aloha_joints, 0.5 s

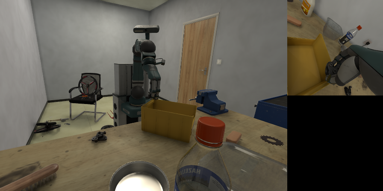R joints 26 3 95 45 -3, 532 -220 166, -2 -3 -100, 91 -41 -1, 33, tips 16 21 124, 21 72 125, 4 65 125. Torso joints 468. Camera 991 -598 326, -79 56 -26, 57 82 3
[0.461, 0.047, 1.665, 0.794, -0.054, 0.34, 0.016, 0.021, 0.124, 0.021, 0.072, 0.125, 0.004, 0.065, 0.125, 0.468]

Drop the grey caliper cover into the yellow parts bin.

[0.383, 0.033, 1.735, 0.736, -0.059, 0.18, 0.015, 0.031, 0.123, 0.021, 0.068, 0.125, 0.004, 0.059, 0.124, 0.468]
